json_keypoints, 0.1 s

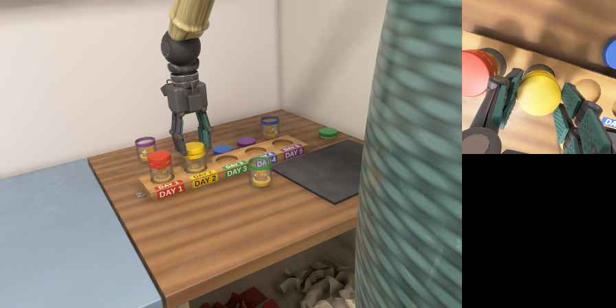R 801 -127 94, 1 0 -100, -14 -99 0, 52. Base. Camera 16 326 447, 74 -54 -40, -61 -79 -8
{"arm": {"points": [799.9, -127.1, 213.6, 805.8, -91.6, 93.6, 795.5, -162.8, 93.7]}, "base": [0.0, 0.0, 0.000]}

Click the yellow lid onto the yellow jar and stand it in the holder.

{"arm": {"points": [799.9, -127.0, 213.4, 806.9, -84.6, 93.4, 794.5, -169.9, 93.5]}, "base": [0.1, 0.0, 0.000]}
